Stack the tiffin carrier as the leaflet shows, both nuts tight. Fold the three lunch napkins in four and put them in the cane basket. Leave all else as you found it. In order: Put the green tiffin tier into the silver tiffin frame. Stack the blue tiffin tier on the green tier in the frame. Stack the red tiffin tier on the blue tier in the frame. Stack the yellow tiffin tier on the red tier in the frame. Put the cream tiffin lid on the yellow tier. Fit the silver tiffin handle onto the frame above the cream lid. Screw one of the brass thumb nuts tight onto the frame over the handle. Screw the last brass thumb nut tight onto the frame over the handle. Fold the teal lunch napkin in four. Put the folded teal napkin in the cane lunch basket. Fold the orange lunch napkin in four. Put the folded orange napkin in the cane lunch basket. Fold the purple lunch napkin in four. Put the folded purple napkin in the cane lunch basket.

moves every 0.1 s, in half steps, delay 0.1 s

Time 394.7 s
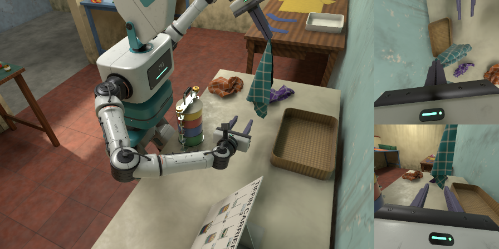C542 R544676451544518588590500456051e443649376 L567605485552582476425557534002e518584566

hold
hold
hold
hold
hold
hold
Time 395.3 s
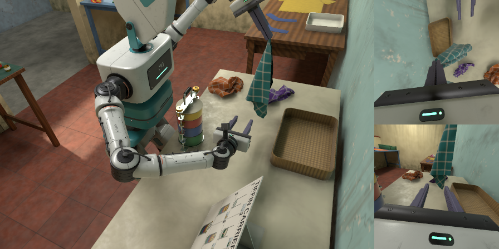C542 R544676451544518588590500456051e443649376 L567605485552582476425557534002e518584566

R501500503 L500500500501506498500
R503498505502498501500 L500500500501512498500
R503498509 L499500502500518500500
R505498510501498498500 L497500501499524502500
R506498513501498498500e511498504 L497502501500530500500e508512526
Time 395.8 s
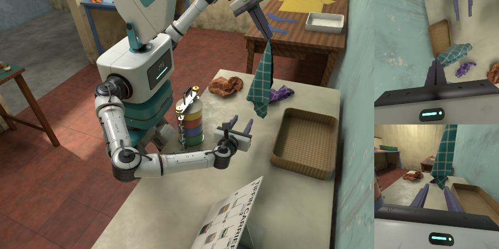C542 R545675453543517589590500456051e444649376 L567605485550582471430558542002e520586570

R506498515503498499500e513494504 L497502501500534500500
R505496516e511498504 L497500501500534500500
R508498515503498499497e511506506 L497500501500534500500
R508496515 L497500501500534500500
R506496515502498501500 L497500501500534500500
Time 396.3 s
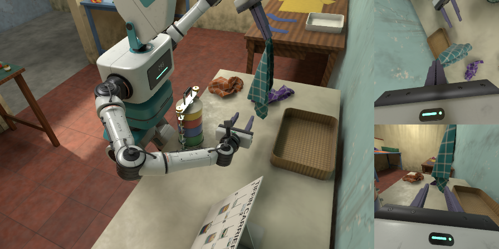C542 R547674457541514590591500458051e448649378 L566606485537582456449558564002e523591575

R506498515502498501500 L496502501500534500500
R508498515503498499500 L497500501500532500500
R506498515503498499500 L497500501500532500500
R506496513503498499500 L497502501500534500500
R508496515 L497502501500534500500
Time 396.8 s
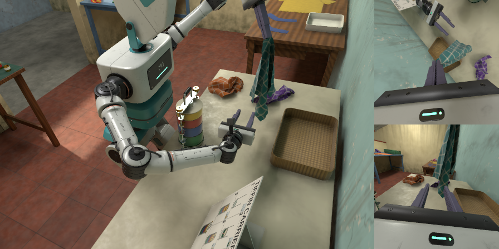C542 R548674461540513591592500460048e451651380 L566606485523582447469558576002e526596576

R508496515503498499500 L497502501500534500500e508506490
R506496515 L496500501500534500500
R506498515503498499500 L496500501500534500500
R506498515 L497500501500534500500
R506498515501498498497 L497502501502532501500
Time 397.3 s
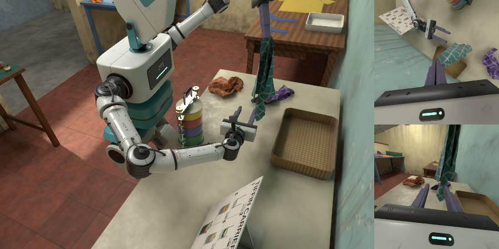C542 R550673465538510592592500462048e454652382 L565606486504582442495558581002e528598571

R506496515501498498497 L496502501503530499500
R504498512502498501500 L497500501501528498500
R504498508 L499500502500520500500
R503498505 L498500499500512500500
L498500499
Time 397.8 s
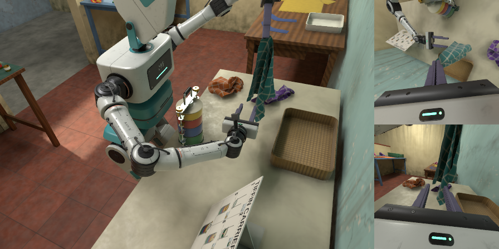C542 R552672468537509593593500463045e456652383 L564606486490582444515557581002e530599564

hold
L502500501500500500500
hold
hold
hold
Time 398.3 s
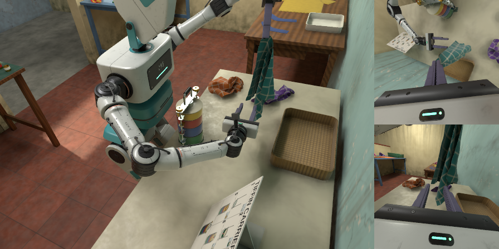C542 R552672468537509593593500463045e456652383 L564606486489582444516557580002e530599564

hold
hold
hold
hold
hold
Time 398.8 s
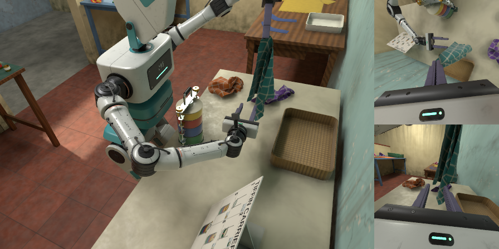C542 R552672468537509593593500463045e456652383 L564606486489582444516557580002e530599564

hold
hold
hold
hold
hold
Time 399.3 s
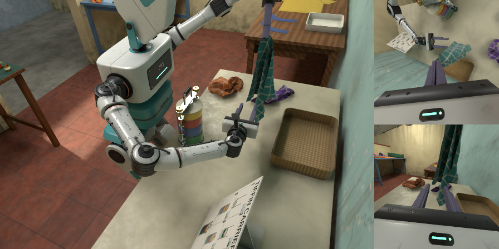C542 R552672468537509593593500463045e456652383 L564606486489582444516557580002e530599564

hold
hold
hold
hold
hold
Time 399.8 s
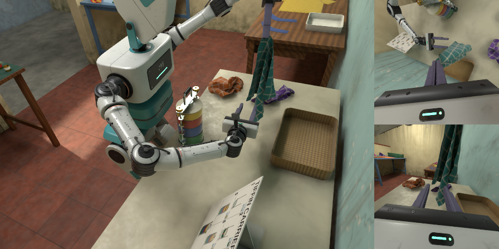C542 R552672468537509593593500463045e456652383 L564606486489582444516557580002e530599564

hold
hold
hold
hold
hold
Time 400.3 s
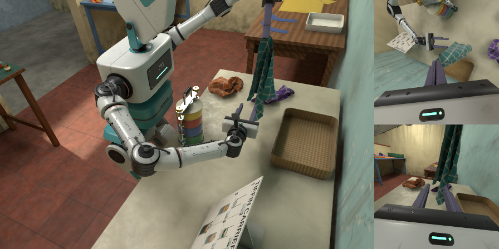C542 R552672468537509593593500463045e456652383 L564606486489582444516557580002e530599564

hold
hold
hold
hold
hold
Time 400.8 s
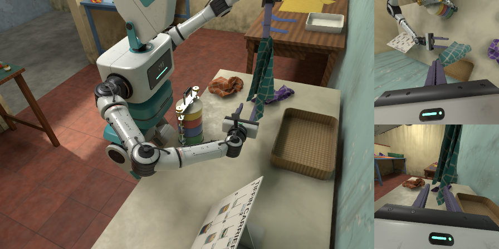C542 R552672468537509593593500463045e456652383 L564606486489582444516557580002e530599564

R501500503501500498495
R502502507501502498500
R504502514500504500500
R504500518500506500500
R504500525500506500500
R506500527500506500500
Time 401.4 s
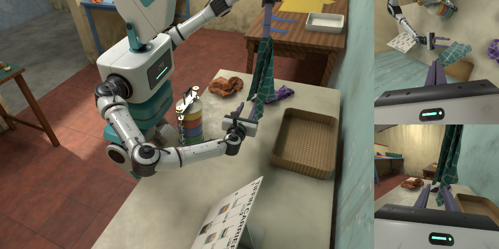C542 R552672472540509591592500460040e457654384 L564606486489582444516557580002e530599564

R507500530500508500500
R507502530500510500500
R508502528500508500500
R508500528500508500500
R506500525500506500500
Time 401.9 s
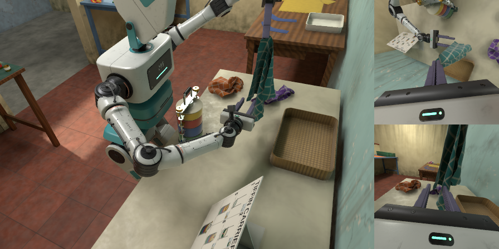C542 R554673480547509588588500453040e458655385 L564606486489582444516557580002e530599564

R504502520500506500496
R502502513
R501500509500502500500
hold
hold
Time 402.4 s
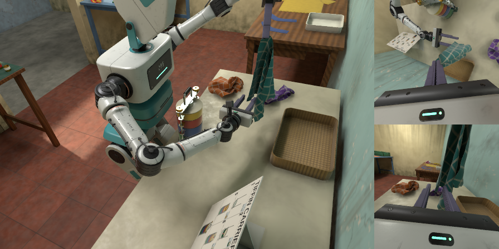C542 R555673484550509586587500450036e459656386 L564606486489582444516557580002e530599564

R500500500500500500484
hold
R500500500500500500480
hold
hold
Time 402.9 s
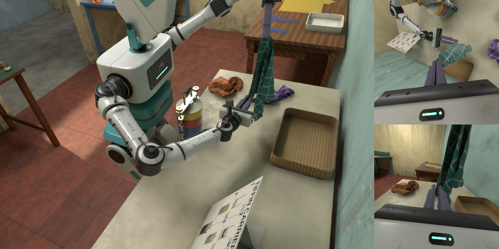C542 R555673484550509586586500450002e459656386 L564606486489582444516557580002e530599564

hold
hold
hold
hold
hold
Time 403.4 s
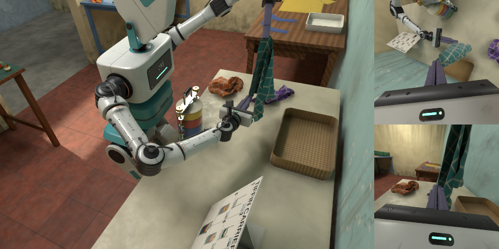C542 R555673484550509586586500450002e459656386 L564606486489582444516557580002e530599564

hold
hold
hold
hold
hold
